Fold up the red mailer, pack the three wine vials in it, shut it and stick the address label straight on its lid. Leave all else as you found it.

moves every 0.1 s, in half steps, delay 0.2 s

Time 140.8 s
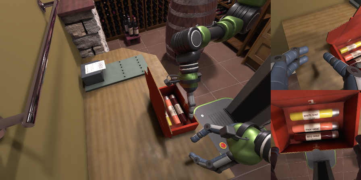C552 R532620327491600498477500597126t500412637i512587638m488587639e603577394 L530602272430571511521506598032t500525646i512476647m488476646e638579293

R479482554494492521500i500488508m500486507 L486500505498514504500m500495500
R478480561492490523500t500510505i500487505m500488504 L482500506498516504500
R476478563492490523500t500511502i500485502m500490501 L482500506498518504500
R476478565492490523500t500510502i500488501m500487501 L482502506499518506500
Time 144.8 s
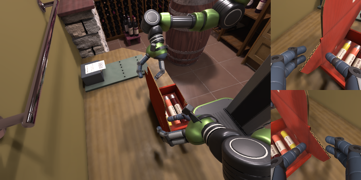C552 R499607348458563434410483541041t500470645i512529646m488529646e592575405 L513607292433563539561517577042t500530646i512471647m488471647e620572289

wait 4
L502496502
hold
hold
hold
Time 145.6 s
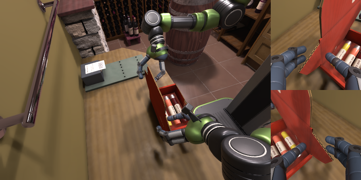C552 R500607347458563434410484541041t500470645i512529646m488529646e592575405 L513607292433563539561517577042t500530646i512471647m488471647e620572289

R502494500500502500500t500504500i500496500m500496500 L504494500t500495500i500505500m500504500
R504490500500504500500t500512500i500489500m500489500 L504490502500498500500t500488500i500513500m500512500
R504486500500506498500i500489500m500488500 L504486502502494500500m500512500
R506484499500506498500t500504499i500497500m500497500 L504484504t500494498i500504499m500504499
R504484500500506498500t500514495i500489497m500489497 L502484504502494498500t500485494i500512496m500511496
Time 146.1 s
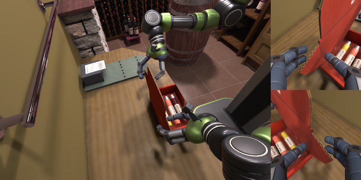C552 R500607347458563435411484542033t500474645i512525646m488525646e593575405 L513607293433563539561517578033t500525646i512475647m488475647e620572290

R504484500500506498500t500503499i500498499m500498499 L502484504500494498500t500496499i500504499m500503499
R504484500500506498500t500512496i500491497m500490497 L502484504500494498500t500491497i500508497m500508498
R506484497500508498500t500511496i500491497m500490497 L504484504502492498500t500495499i500504499m500504499
R506486499499518494500t500508497i500493498m500492498 L504486504504482496500i500504499m500505499
